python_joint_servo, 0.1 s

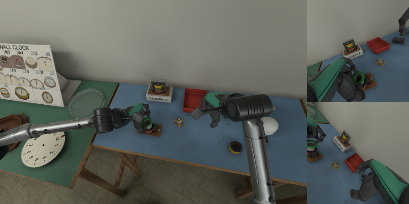R joints -2 47 38 122 58 -90 1, 418 -446 132, 0 0 -100, 100 2 0, 54, tips 15 12 124, 24 81 125, 6 81 125, -10 40 66, -21 39 59. L joints 85 4 -91 91 42 -60 87, 463 -224 63, -9 -34 -93, -96 29 -1, 23, tips 16 -21 106, 16 -73 108, 6 -44 66, -10 -42 59, -21 -40 53. Torso joints 215. Base. Camera 136 -278 617, 61 3 -79, -8 -99 -10
right.servo_j([-0.038, 0.814, 0.668, 2.129, 1.012, -1.569, 0.013])
right.gripper.move(0.054)
right.move_thumb(0.015, 0.012, 0.124)
right.move_index(0.024, 0.081, 0.125)
right.move_middle(0.006, 0.081, 0.125)
right.move_ring(-0.010, 0.040, 0.066)
right.move_little(-0.021, 0.039, 0.059)
left.servo_j([1.477, 0.071, -1.589, 1.584, 0.734, -1.050, 1.517])
left.gripper.move(0.023)
left.move_thumb(0.016, -0.021, 0.106)
left.move_index(0.016, -0.073, 0.108)
left.move_middle(0.006, -0.044, 0.066)
left.move_ring(-0.010, -0.042, 0.059)
left.move_little(-0.021, -0.040, 0.053)
torso.move(0.215)
base.move(0.000, 0.000, 0.000)

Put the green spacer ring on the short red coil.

right.move_thumb(0.015, 0.013, 0.124)
right.move_little(-0.022, 0.040, 0.059)
left.servo_j([1.476, 0.066, -1.597, 1.585, 0.714, -1.057, 1.524])
left.gripper.move(0.008)
left.move_thumb(0.016, -0.024, 0.106)
left.move_index(0.017, -0.070, 0.107)
left.move_ring(-0.010, -0.042, 0.058)
